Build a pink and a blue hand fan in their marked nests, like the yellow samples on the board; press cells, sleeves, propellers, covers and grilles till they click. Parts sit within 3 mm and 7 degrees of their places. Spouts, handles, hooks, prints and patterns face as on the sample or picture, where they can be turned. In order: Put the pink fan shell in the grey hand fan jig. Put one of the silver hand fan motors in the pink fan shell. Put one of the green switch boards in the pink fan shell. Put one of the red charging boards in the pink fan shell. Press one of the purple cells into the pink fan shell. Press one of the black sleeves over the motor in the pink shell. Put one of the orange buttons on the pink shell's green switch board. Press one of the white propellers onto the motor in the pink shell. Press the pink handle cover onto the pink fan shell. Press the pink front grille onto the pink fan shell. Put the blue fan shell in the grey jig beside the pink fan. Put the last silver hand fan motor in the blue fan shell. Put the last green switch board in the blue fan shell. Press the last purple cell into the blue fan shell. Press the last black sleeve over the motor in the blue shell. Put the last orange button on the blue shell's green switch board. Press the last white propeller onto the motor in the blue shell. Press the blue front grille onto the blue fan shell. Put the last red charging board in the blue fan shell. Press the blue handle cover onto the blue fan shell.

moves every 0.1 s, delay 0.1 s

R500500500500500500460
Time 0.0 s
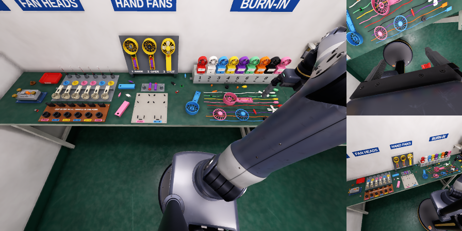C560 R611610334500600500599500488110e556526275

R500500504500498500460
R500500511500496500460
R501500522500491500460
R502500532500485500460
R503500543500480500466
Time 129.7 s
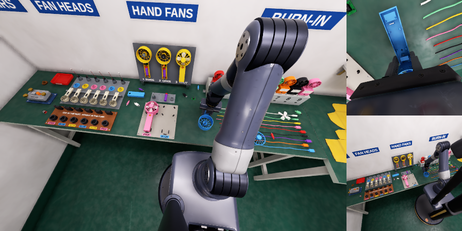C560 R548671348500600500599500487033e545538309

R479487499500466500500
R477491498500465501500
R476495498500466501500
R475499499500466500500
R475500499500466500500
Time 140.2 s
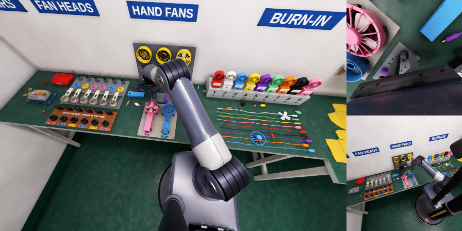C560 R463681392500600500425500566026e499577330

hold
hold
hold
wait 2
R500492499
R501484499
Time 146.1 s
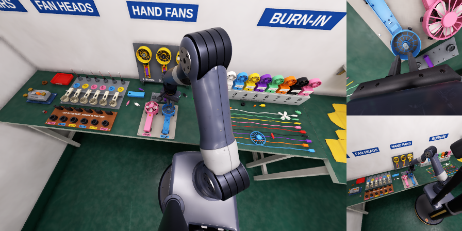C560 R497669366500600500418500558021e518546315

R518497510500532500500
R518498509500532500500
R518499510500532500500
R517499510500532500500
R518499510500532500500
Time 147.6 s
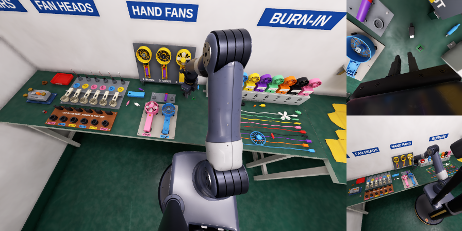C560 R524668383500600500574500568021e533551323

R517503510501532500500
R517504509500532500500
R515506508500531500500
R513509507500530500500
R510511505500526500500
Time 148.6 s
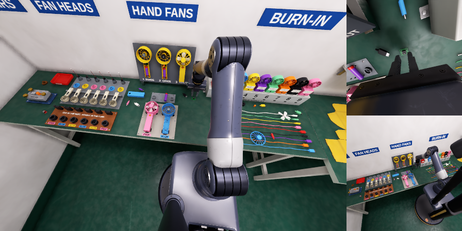C560 R535677390500600500598500482021e538559330

hold
hold
hold
hold
hold
R500499499
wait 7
R501503499
R501508499
R501512499500499500500
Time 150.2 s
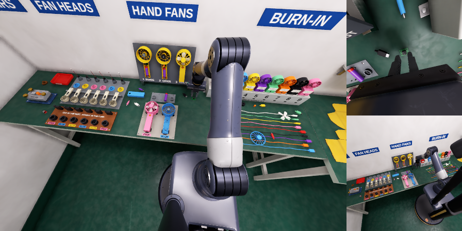C560 R535679390500600500598500482021e538560331

R500513499
R500511499
R500507499
R501503499
hold
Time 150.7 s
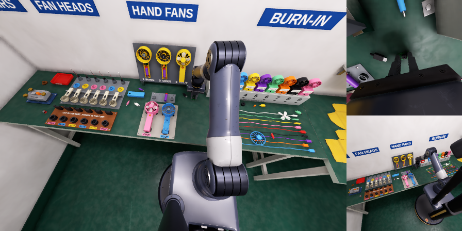C560 R535685390500600500598500482021e538563333

hold
R500499499500500500488
hold
hold
hold
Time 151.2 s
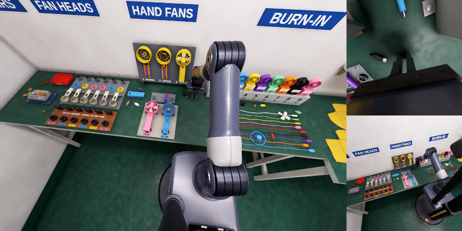C560 R535685390500600500598500482011e538563333

hold
R501499499501500500497
hold
R500499499500500500500
hold
R500498499
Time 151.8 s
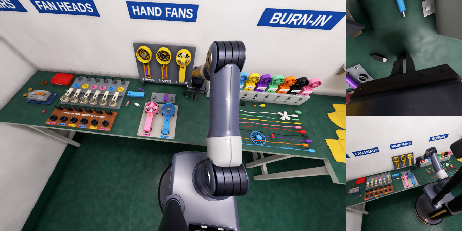C560 R535684390500600500598500483011e537563333

R501492499
R500484498
R498474496
R494468494
R487467488500499500500
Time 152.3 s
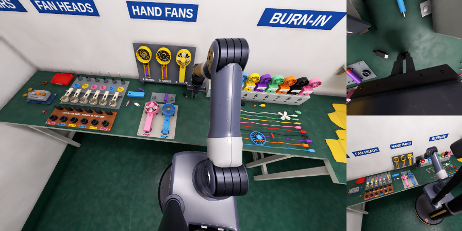C560 R535676389500600500598500482011e537556328

R479473480
R470483472500499500500
R464492465500499500500
R460497462
R458498460500499500500
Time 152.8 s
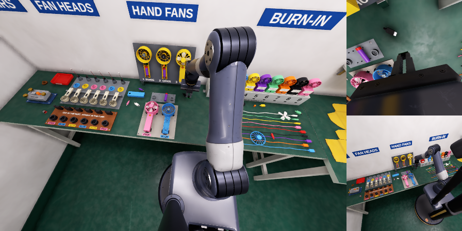C560 R519666375500600501599500484011e528546317

R457499460500498501500
R458500460499498501500
R461501463
R464503466500499500500
R471508473
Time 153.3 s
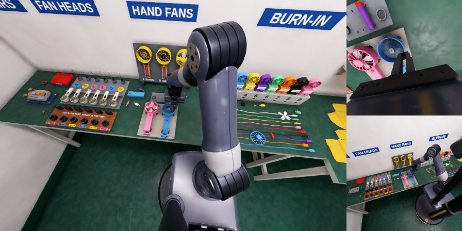C560 R496667355500600500599500487011e516541307

R480512481500499501500
R490514490
R497513496
R500508499
hold
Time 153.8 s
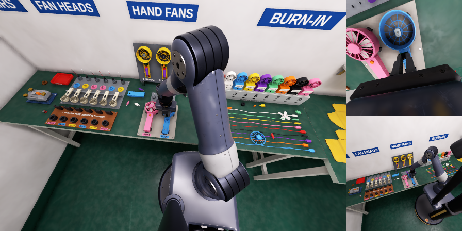C560 R488673348500600500599500488011e511544308

hold
hold
hold
hold
R501499500
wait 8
R502501500
R502503499
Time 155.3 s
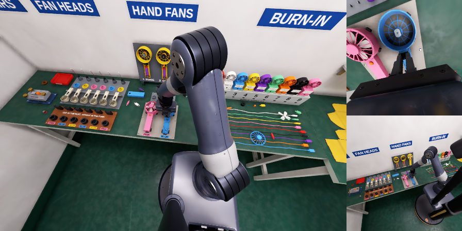C560 R489674348500600500599500488011e511544309

R502504499
R501504499
R501504499
R501505499
R501505499
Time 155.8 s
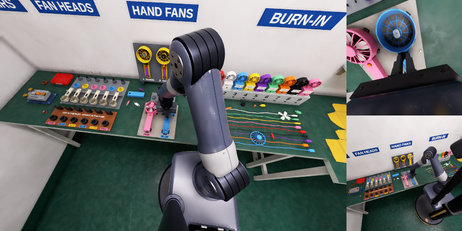C560 R489677348500600500599500488011e511545310

R501505500
R500504500
R500504500
R501505499
R501505499
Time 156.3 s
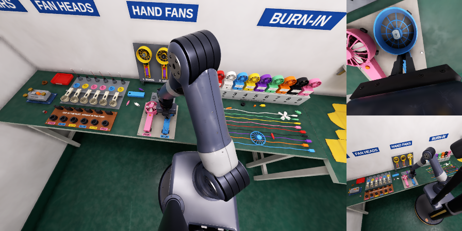C560 R489680348500600500599500488011e510547312

R501505499
R501504500
R501503500
hold
R501501499
hold
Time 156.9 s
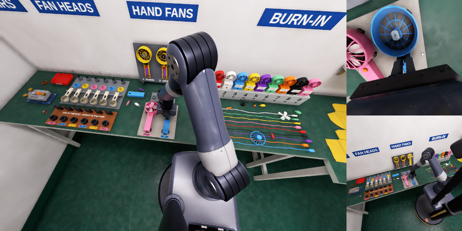C560 R489681348500600501599500488011e509548313

hold
R501499500
hold
hold
R501500499
R501500499500500500507
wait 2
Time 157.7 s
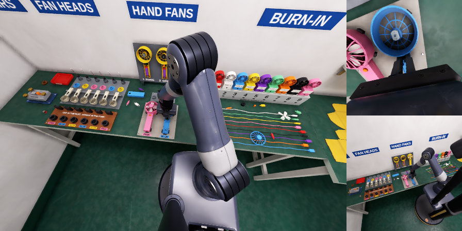C560 R489681348500600500599500488016e509548313

hold
R501498499
R501492499
R500484498
R500475495
R500471490500500500511
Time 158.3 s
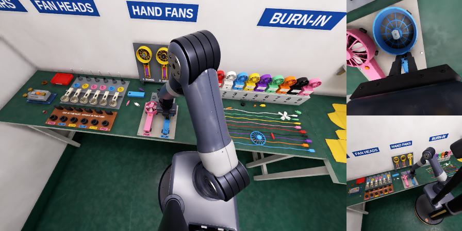C560 R489677347500600500599500488018e511544309

R500477483
R499485480
R498493483
R497498491
R498500503
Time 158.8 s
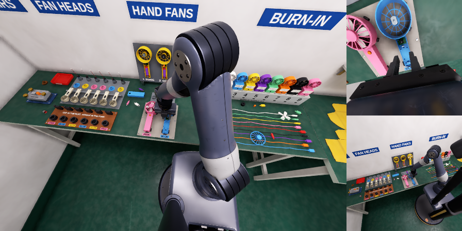C560 R488668339500600501599500488029e512538301

R499500516
R499500528
R499499538
R499499546
R499500552
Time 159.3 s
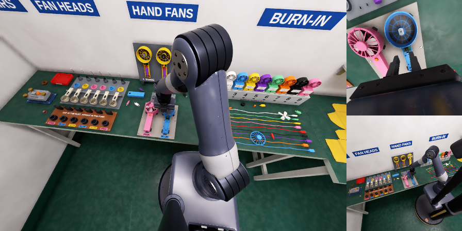C560 R487668353500600500599500488029e512544309

R499500557
R499500557
R499502553
R499505546
R500510535
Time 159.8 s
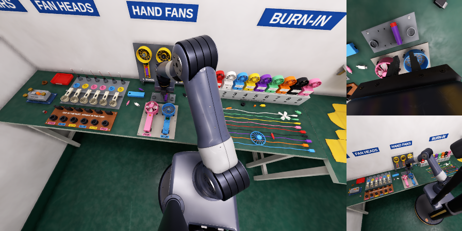C560 R486669383500600500599500488029e512558324

R500513523
R501514511
R501512502
R501506499
R500501499500499500500
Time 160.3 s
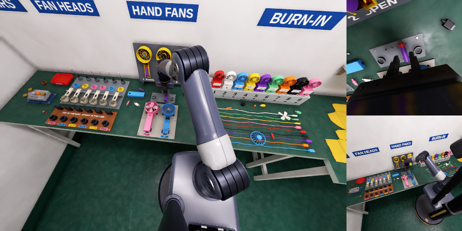C560 R486676391500600500599500488029e511566329

R500499499
hold
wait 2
R501498498
hold
hold
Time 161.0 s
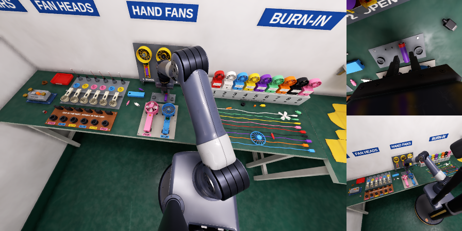C560 R485676391500600500599500489029e511566329

hold
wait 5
R501504499
R501509498
R501512498
R501514499501501500500
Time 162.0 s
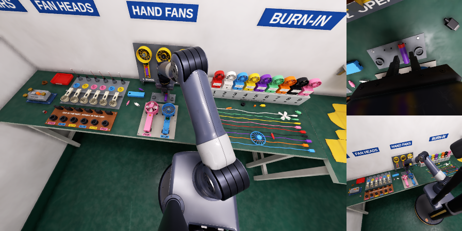C560 R485679391500600500599500489029e511567330

R501512499
R501507499500500500500
R501503499
hold
hold
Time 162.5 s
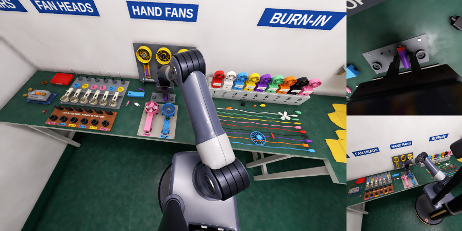C560 R486683391500600500599500488029e510570331

R500499499500500500483
hold
R501499499
hold
hold
hold
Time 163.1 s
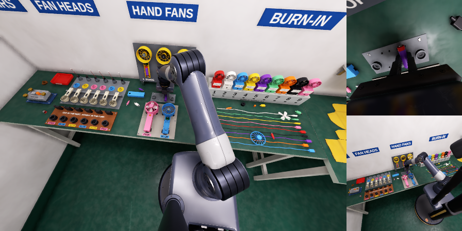C560 R486683391500600500599500488017e510570331

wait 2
R501492499
R501484499
R501475496
R501469492
R501469483
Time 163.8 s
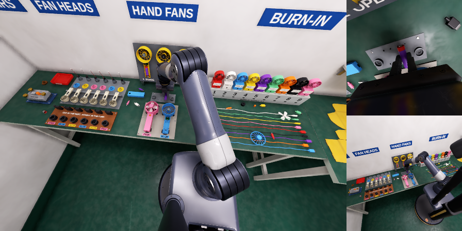C560 R486674389500600500599500488017e511563328

R502474473
R502483461
R502490451
R503496444
R503498443
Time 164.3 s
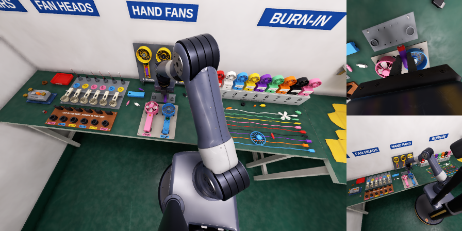C560 R486666371500600501599500488017e513548314

R503499442
R503500445
R503505450
R503510458
R502517471
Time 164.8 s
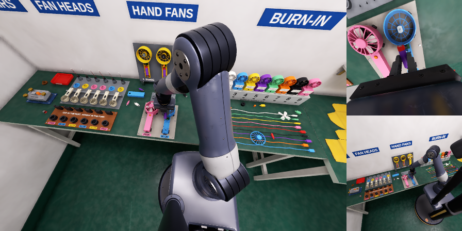C560 R487668340500600500599500488017e512539302

R502521482
R501520491
R501514497
R501508500
R501502500
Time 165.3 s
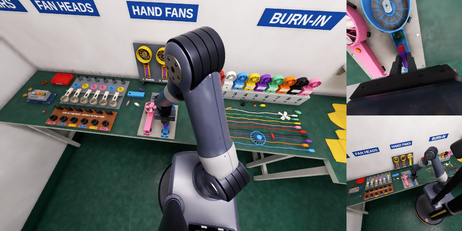C560 R488677335500600500599500488017e508543305

hold
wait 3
R501499500
R501500501
hold
hold
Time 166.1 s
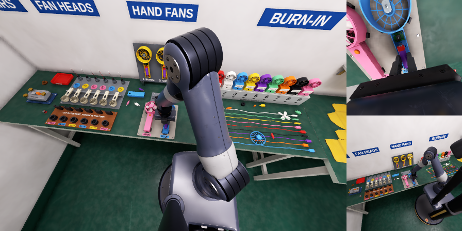C560 R488678336500600500599500488017e508543305

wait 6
R501500499
R500502499
R500504499
R501504499
R501504499
R501504500
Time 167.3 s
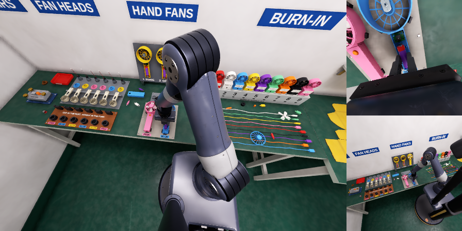C560 R487680335500600500599500488017e507544307

R501504500
R501505500
R501506500
R501506500
R501506500
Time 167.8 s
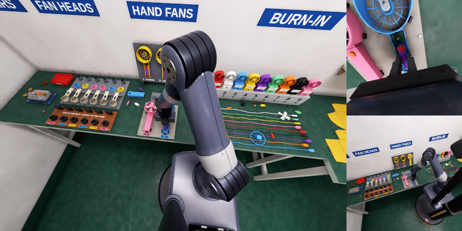C560 R487682336500600500599500488017e506546308

hold
hold
R501501500
R501500500500500500510
R501499500500500500507
hold
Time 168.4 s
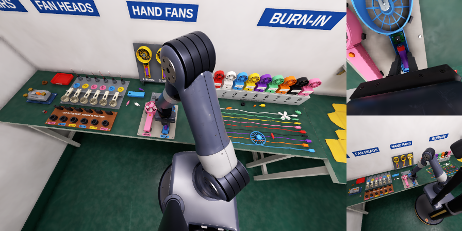C560 R487682336500600500599500488026e506546308

hold
R501498499
R501492499
R502484500
R507475501
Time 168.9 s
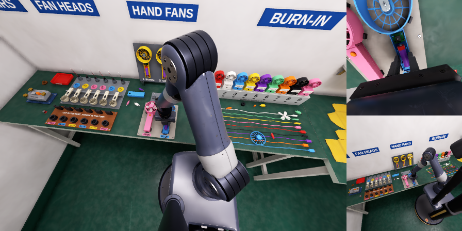C560 R488679336500600500599500488024e508543306

R515471504500500501513
R528476508
R541484512
R550492515
R556498517
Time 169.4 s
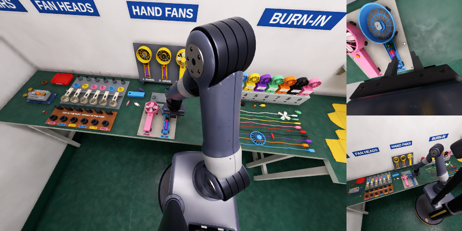C560 R508668342499600500599501488037e522536302

R560500517
R560500518501500499500
R559500518
R559500518
R560500518
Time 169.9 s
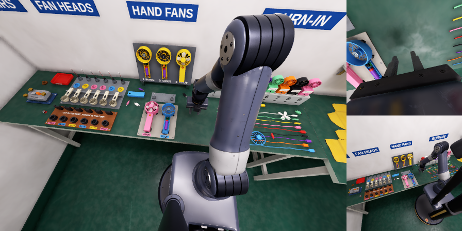C560 R537668351499600500599501488037e539537307

R560500518
R559500518
R559500518
R559500518
R559500518
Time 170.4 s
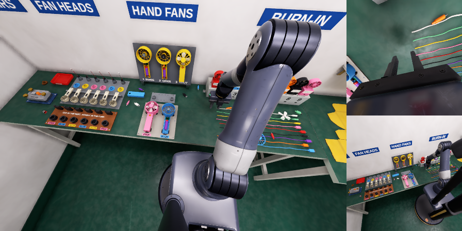C560 R572668361499600500599501488037e556542311

R559501518
R559500518
R559500518
R559500518500501499500
R555502517
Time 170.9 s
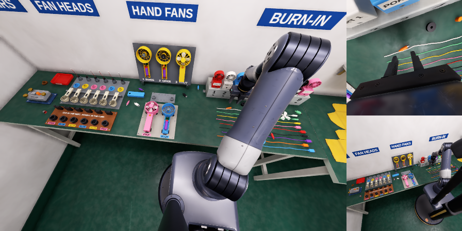C560 R601668370500600500599500487037e572552316

R552505515
R540511511
R528517508
R513518504
R504515501
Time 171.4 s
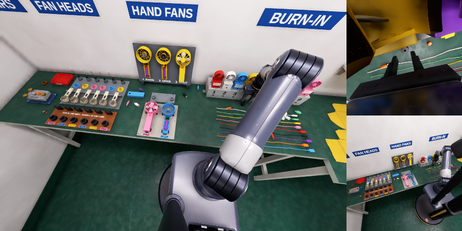C560 R621675376500600500599500487037e583565321

R500508500
hold
hold
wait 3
R498499499
hold
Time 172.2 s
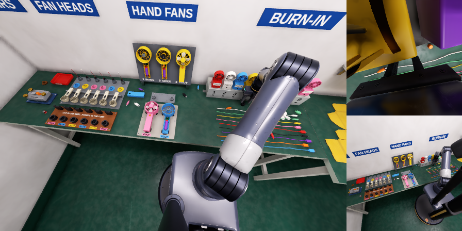C560 R621677376500600500599500487037e583566321

hold
R500499499
hold
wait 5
R500504499
R500509499
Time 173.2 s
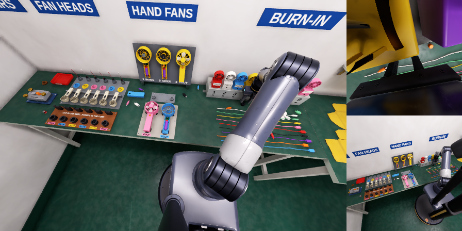C560 R621679376500600500599500487037e584566321

R500512499
R499513499
R499511499
R500508499
R500504499
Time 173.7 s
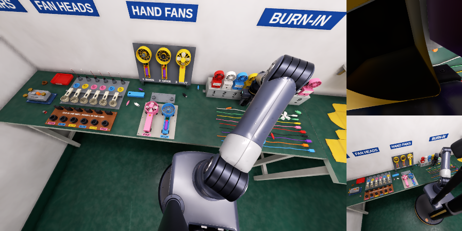C560 R621684376500600500599500487037e585570323

hold
hold
R500499499500500500483
hold
hold
R499499499
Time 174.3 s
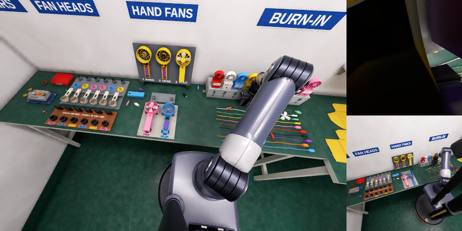C560 R621685376500600500599500487025e585570323

hold
hold
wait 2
R500492499
R499483499
R496473499
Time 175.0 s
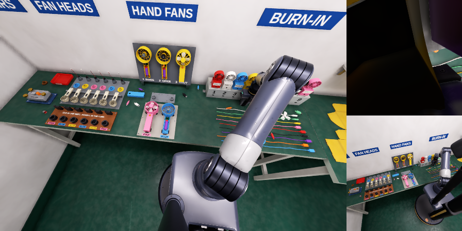C560 R620682376500600500599500487025e584568322

R491467499
R481468497
R470474495
R458483494
R449492494
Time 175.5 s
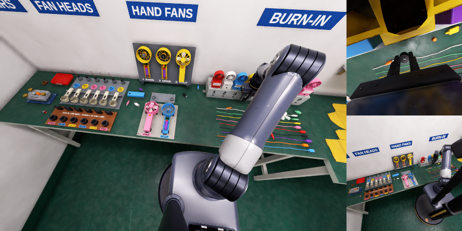C560 R610668375501600500599499487025e575555318

R443497494
R441499493
R440499493
R442499493
R440500492500499501500
